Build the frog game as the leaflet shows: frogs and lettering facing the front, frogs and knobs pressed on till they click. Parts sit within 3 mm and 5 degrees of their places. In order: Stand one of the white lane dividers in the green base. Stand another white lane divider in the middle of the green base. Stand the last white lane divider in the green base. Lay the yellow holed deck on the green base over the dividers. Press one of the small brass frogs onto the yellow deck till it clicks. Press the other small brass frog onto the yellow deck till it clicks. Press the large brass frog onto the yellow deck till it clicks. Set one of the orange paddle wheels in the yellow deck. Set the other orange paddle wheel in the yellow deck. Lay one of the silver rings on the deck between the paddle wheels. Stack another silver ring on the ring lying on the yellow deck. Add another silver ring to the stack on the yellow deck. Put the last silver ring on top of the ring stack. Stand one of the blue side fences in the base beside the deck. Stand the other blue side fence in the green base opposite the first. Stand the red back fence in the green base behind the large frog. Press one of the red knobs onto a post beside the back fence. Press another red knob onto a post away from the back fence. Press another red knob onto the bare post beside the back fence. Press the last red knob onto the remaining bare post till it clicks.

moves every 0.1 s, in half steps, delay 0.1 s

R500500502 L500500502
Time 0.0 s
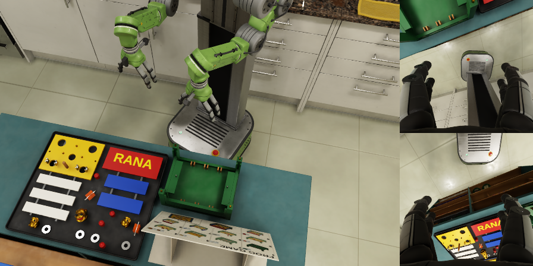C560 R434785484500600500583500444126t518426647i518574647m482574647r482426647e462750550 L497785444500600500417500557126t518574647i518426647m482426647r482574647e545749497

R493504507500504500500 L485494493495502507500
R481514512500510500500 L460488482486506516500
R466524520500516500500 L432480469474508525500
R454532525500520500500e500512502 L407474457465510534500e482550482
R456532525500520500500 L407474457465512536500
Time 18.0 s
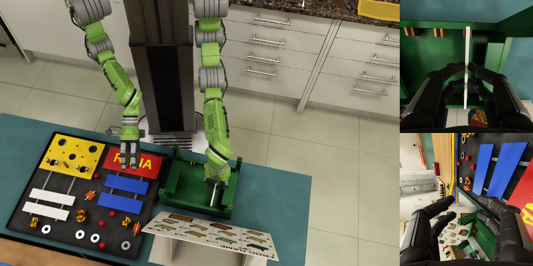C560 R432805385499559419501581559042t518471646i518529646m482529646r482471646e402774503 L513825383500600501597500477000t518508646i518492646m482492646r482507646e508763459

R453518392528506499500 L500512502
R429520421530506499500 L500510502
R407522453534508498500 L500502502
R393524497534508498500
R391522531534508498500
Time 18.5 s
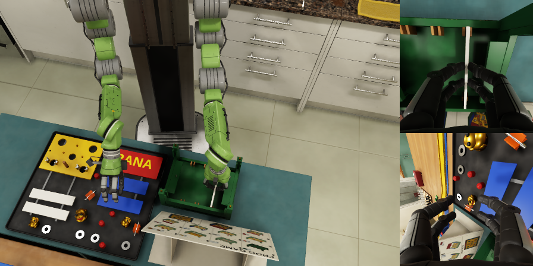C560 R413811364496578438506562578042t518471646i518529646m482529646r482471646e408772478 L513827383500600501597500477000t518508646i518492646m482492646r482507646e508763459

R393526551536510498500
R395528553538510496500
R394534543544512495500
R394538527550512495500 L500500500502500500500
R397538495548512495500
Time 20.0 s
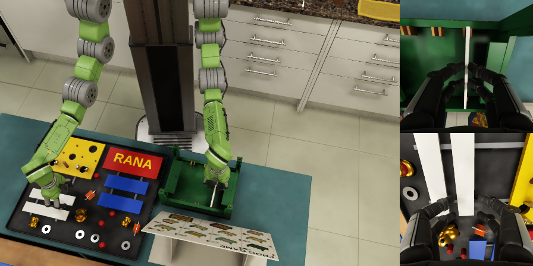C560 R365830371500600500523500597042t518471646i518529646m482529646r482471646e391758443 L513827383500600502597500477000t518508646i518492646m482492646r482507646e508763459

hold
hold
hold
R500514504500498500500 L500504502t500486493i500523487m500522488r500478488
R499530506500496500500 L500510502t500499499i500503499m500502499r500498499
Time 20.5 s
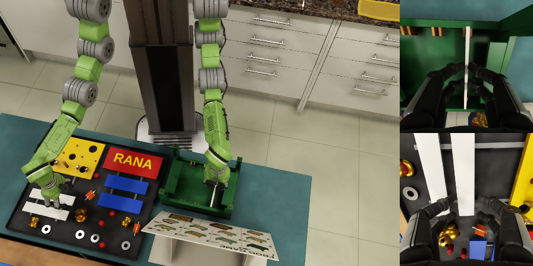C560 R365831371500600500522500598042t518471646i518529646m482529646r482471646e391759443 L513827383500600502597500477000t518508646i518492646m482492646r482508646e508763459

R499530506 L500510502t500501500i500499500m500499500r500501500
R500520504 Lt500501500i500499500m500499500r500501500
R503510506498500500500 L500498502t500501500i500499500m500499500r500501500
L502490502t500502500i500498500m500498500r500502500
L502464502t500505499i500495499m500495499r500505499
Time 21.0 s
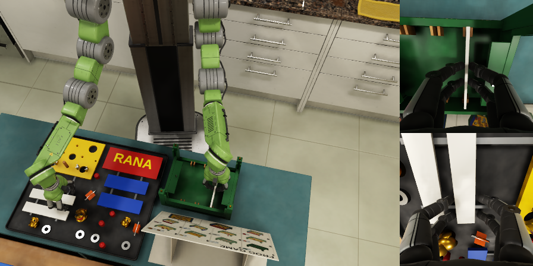C560 R365836372500600500521500598042t518471646i518529646m482529646r482471646e391760444 L513828383500600502597500477005t518511647i518489647m482489647r482511647e508763459

L500440502t500504500m500496500
L500430502r500503500
L500436502
R500498500 L500460502
hold
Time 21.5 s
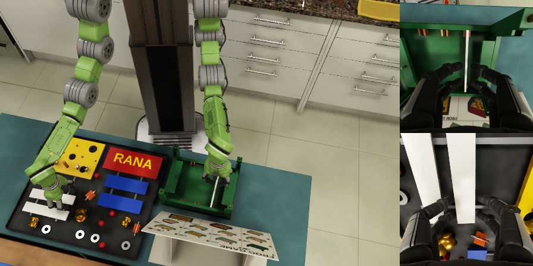C560 R365836372500600500521500598042t518471646i518529646m482529646r482471646e391760444 L513813383500600501597500477014t518515646i518485646m482485647r482515647e508758459

R500498502
hold
hold
hold
Rt500505500i500495500m500495500r500505500 L500470502t500505500i500495500m500495500r500505500
R502496502t500511500i500489500m500489500r500510500 L500438502
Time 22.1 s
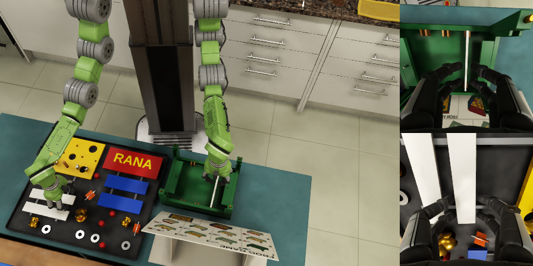C560 R365836372500600500521500598042t518471646i518529646m482529646r482471646e391760444 L513813383500600502597500477014t518515646i518485646m482485647r482515647e508758458

Rt500511500i500488500m500489500r500511500 L496408498
R500498502t500503498i500494498m500494498r500506498 L492390497500496500500
Rt500513494i500478491m500478491r500521492 L485378488500488500500m500499500r500501500
R502494502t500524489i500464482m500465482r500534483 L472380479502480500500
R510474503494500501500t500527488i500463481m500463481r500537481 L446400461502468500500
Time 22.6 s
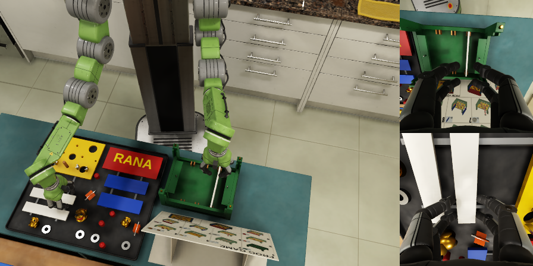C560 R365836372500600500521500598032t518475646i518524646m482524646r482475646e391760444 L510786381500600501599500483024t518520646i518480646m482480647r482520647e507742453

R525454505488500503500i500464482m500464482 L424424446504454500500
R553442509475500507500 L407438441504446498500
R580432512461500508500 L400444444502444498500
R594426516453500509500 L397446454500442498500
R600422518451502509500e529522565 L396442463498444498500e449424451
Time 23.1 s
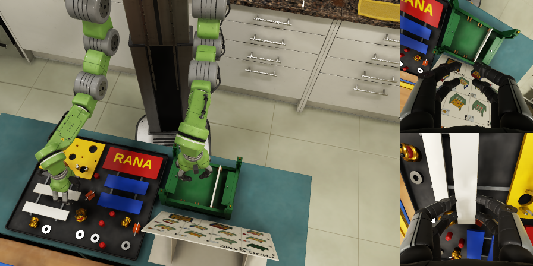C560 R377822372494597477520524595031t518476646i518524646m482523646r482476646e402768465 L487767366501600505596497527024t518520646i518480646m482480647r482520647e496727435

R600422518449502511500e538524611 L392438471498446498500e445426457
R600426516447500512500e525518610 L391434475498446498500e443440458
R600428516447500510500 L390434485500446498500
R602424512449500509500 L391428493500448498500
R602426512449500509500 L394426503498448498500
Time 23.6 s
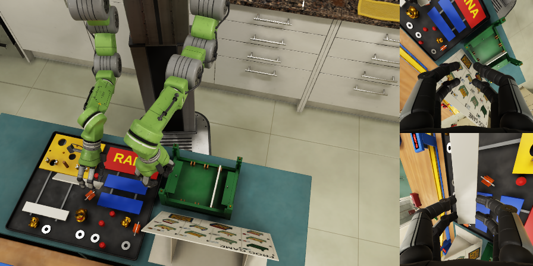C560 R403801375484576437517565574031t519476646i518524646m482523646r482476646e407772492 L458750360502600506571494570024t518520646i518480646m482480647r482520647e480708424

R602426512447500510500 L397426513498448498500
R604426513447498510500 L396436521498448498500
R604426513449498511500 L398456527498450498500
R602428510449500511500e493510493 L424516522500462500500e458508502
R599430500449500509500e499506486 L453574513500476500500e476554504
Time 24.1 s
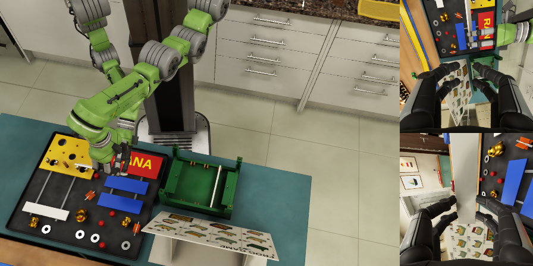C560 R429780377477537410508593536031t519476646i518524646m482523646r482476646e403774496 L430735364502600506531493595024t518520646i518480646m482480647r482520647e466696423

R581442469455500509500e508502481 L483588506e490572503
R558456442465500508500e522500476 L498566502498496502500e500560502
R528478437481500506500 L504536502e502534502
R505492449 L502516504e502512502
R495498474 L500504504
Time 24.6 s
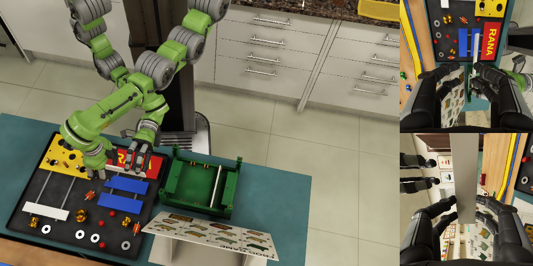C560 R444769365476507403501600506031t519476646i518524646m482523646r482476646e411775485 L426752364502600507523493597024t518520646i518480646m482480647r482520647e464708424

hold
L501500506
R500500502
hold
hold
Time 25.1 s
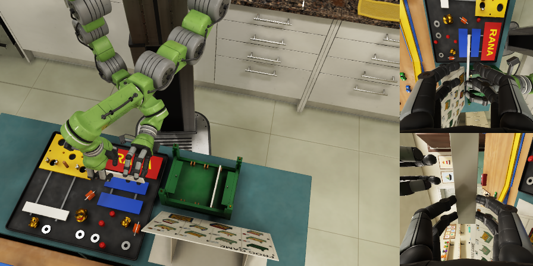C560 R443769364476507403502600507031t519476646i518524646m482523646r482476646e411774485 L426752365502600506524493597024t518520646i518480646m482480647r482520647e465708425

hold
hold
hold
L505498506
hold
hold
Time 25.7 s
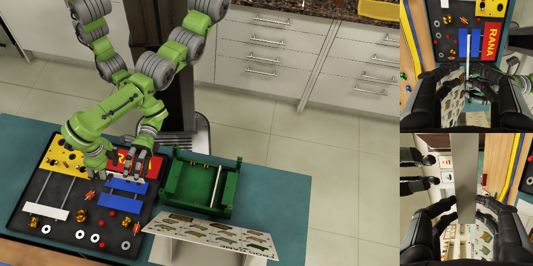C560 R443769363476507403502600507031t519476646i518524646m482523646r482476646e411774485 L426752365502600506524493597024t518520646i518480646m482480647r482520647e465708425

hold
L511526505t500495500i500504500m500505500r500495500
L517552508
Re502502498 L513554511502502500500t500495500m500505500r500495500e511536507
L507536507t500495500i500504500m500506500r500495500e505516506
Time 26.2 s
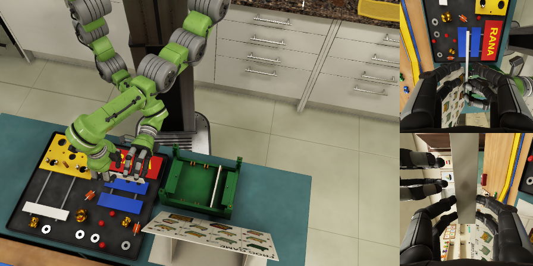C560 R443769363476507403502600507031t519476646i518524646m482523646r482476646e411775485 L428759366502600507524493597017t518516646i518483646m482484647r482516647e466715426

L502522504500500500500t500495500i500504500m500505500r500495500
L502510504t500495500i500504500m500506500r500495500
L500504504t500495500i500504500m500506500r500495500
Lt500495500i500504500m500506500r500495500
L502500504t500501500i500504500m500501499r500495500
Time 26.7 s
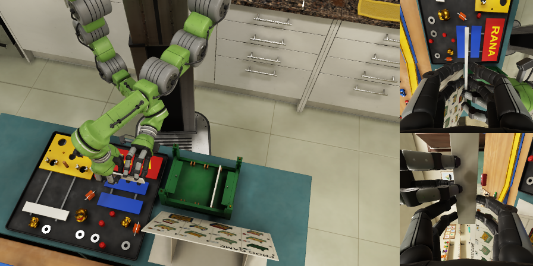C560 R443769363476507403502600507031t519476646i518524646m482523646r482476646e411775485 L428764366502600507524493597005t518509647i518488646m482490647r482510647e467717426

Lt500501500i500504501m500500499r500500499
Lt500493497i500507497m500512495r500490496
Lt500482491i500522488m500527486r500476486
Lt500473485i500533477m500538476r500464476
Lt500473483i500536475m500539472r500462473
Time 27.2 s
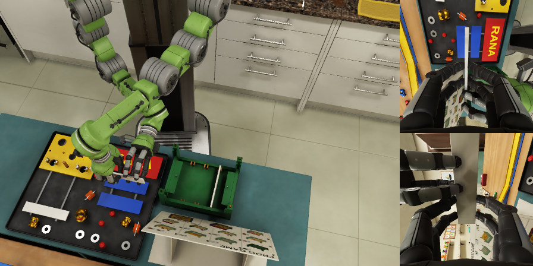C560 R443769363476507403502600507031t519476646i518524646m482523646r482476646e411775485 L428764366502600507524493597000t518507646i518491646m482492647r482508646e467717426

Li500535476m500539473r500463474
Lt500474484
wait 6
Rt500524490i500465483m500466484r500535483
R502498504t500512496i500482494m500482494r500518494
Rt500499500i500500501m500499500r500501500
Ri500501500m500501500r500499500
Rt500499500i500501500m500501500r500499500
R502498504t500499500i500501500m500501500r500499500
R503498512t500499500i500501500m500501500r500499500
R510496535t500499500
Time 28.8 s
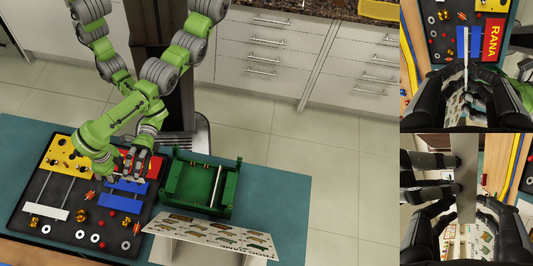C560 R443768364476507403502600507037t519473646i518527647m482526646r482473646e411775485 L428764366502600507524493597000t519507646i518491646m482492646r482507646e467717426

R514496561
R513498591t500499500i500501500m500501500r500499500
R503506606t500499500i500502500m500502500r500498500
R464532576
R425558530t500499500 L502494502
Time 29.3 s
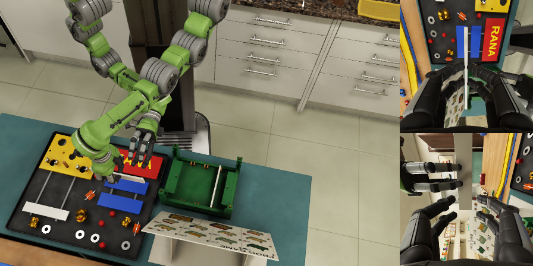C560 R445769384477507403502600507040t519472646i518528647m482528646r482472646e400774496 L428764366502600507524493597000t519507646i518491646m482492646r482507646e467717426

R403570492 L502472498
R398570470 L508454499500504500500
R398570462 L539476510498524502500
R399572460504500500500 L573518525498544502500
R406568463518500496500 L590550531500552502500
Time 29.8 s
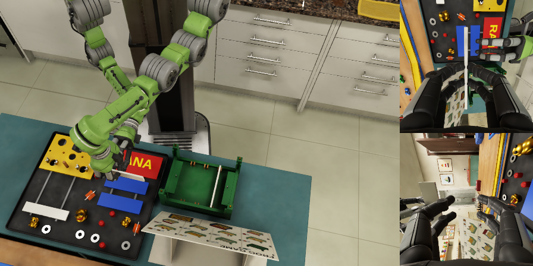C560 R418788379477507403502600507041t519471646i518529647m482529646r482471646e399775508 L433759367502600506535494593000t519507646i518491646m482492646r482507646e472716430

R408560465531500493500 L592564531500554502500
R416548468539502492500 L579566528500550502500
R431536473543502490500e520478476 L567558525500542500500i500534477m500539472r500463475e540540538
R441532476547500489500e514494476 L561552522500538500500e536532537
R441536472557500488500e509502471 L567558523500542500500e538536538
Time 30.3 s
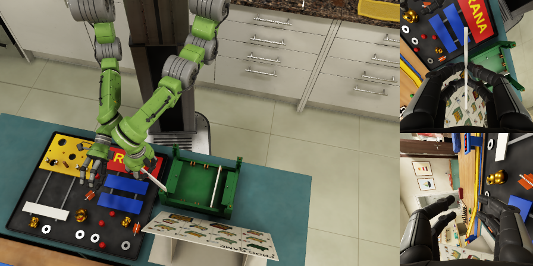C560 R396803370478538410509592537041t519471646i518529647m482529646r482471646e408772502 L454775374502600504572496569000t519507646i518491646m482492646r482507646e484729441

R430544463571500485500 L581570528498552500500
R423548458583498481500 L594580533498558502500
R419548460585498481500 L598582532500560502500
R422546464579500482500 L594578531500556502500
R430540469569500485500 L581568528498550500500
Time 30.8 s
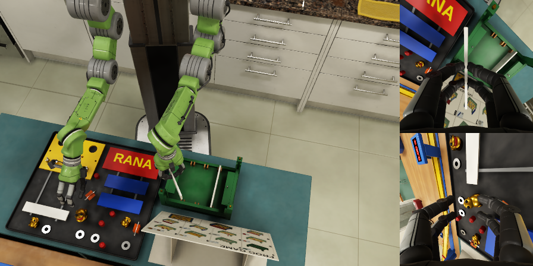C560 R376818361489588454520548586041t519471646i518529647m482529646r482471646e400763461 L477795381501600502597498526000t519507646i518491646m482492646r482507646e497742455

R437536472561500488500 L573562527498546500500
R447532477551500489500 L573568529498548500500
R462530482537500492500 L577576528500550502500
R481520492522500496500 L561574522500538502500
R494506499 L534562515498520500500
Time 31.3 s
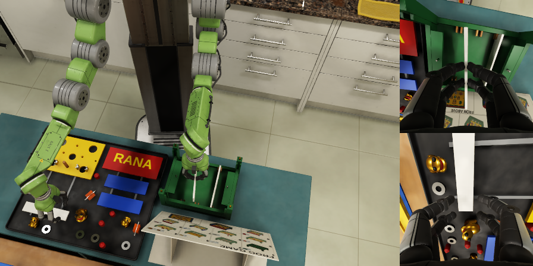C560 R362829356500600499523501597041t519471646i518529647m482529646r482471646e386744427 L497814387500600501598501482000t519507646i518491646m482492646r482507646e504750464

R500500500 L513542509
R502500502 L505520506
L500506500
L500502500
hold
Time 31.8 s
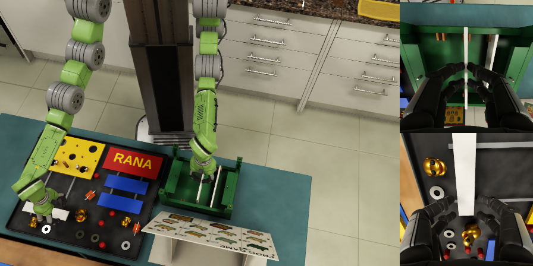C560 R361830356500600500523500597041t519471646i518529647m482529646r482471646e386744426 L500822388500600500597500476000t519507646i518491646m482492646r482507646e505753465

L502500502
hold
hold
hold
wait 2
L500500500
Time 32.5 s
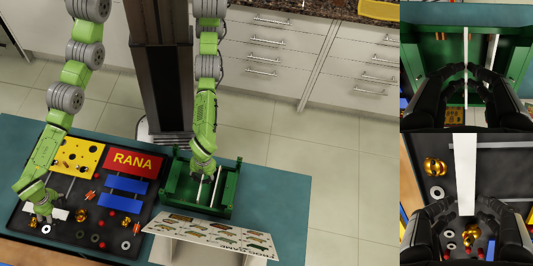C560 R361830356500600500523500597041t519471646i518529647m482529646r482471646e386744426 L500822388500600500597500477000t519507646i518491646m482492646r482507646e505753465

Li500534478m500540471
hold
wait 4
R500510504 L500500498502504504500
R498522504500502502500 L499502494503506506500
R498526504 L500506496
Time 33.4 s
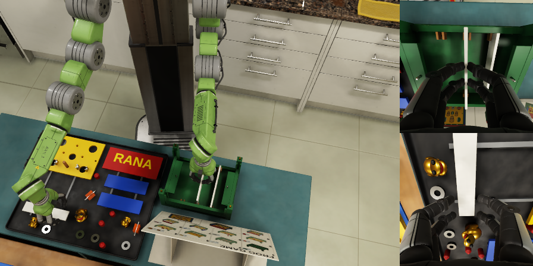C560 R361832356500600500523500597041t519471646i518529647m482529646r482471646e385744425 L499823387498600501597502475000t519507646i518491646m482492646r482507646e505753463

R500524502 L500512500
R502514504e500510496 L502508500
Re502510502 L500506500
L500510502
L500512502
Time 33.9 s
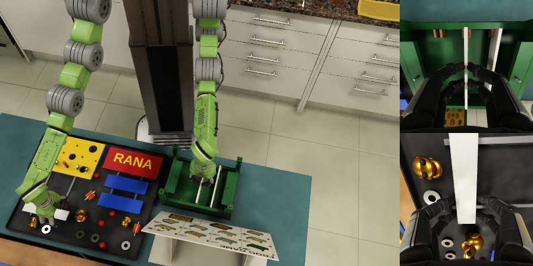C560 R361836356499600500524500597041t519471646i518529647m482529646r482471646e385746425 L499825386498600501597503474000t519507646i518491646m482492646r482508646e505754462

hold
L500502502
hold
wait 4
R502496504
hold
